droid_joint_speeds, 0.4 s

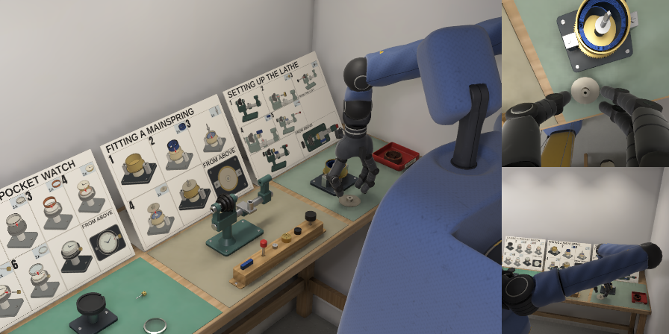R joints 113 57 -128 111 -69 5 -117, 683 -429 50, 0 0 -100, -22 -97 0, 50, tips 0 -37 177, 15 36 178, -15 36 178. Torso joints 753. Base. Camera -581 976 1269, 66 -54 -52, -63 -78 0

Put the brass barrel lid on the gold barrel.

[-0.01, 0.00, 0.00, 0.00, 0.01, 0.00, 0.00, 0.67, 0.000, 0.000, 0.000, 0.000, 0.000, 0.000, 0.000, 0.000, 0.000, 0.000, 0.000, 0.000, 0.000]
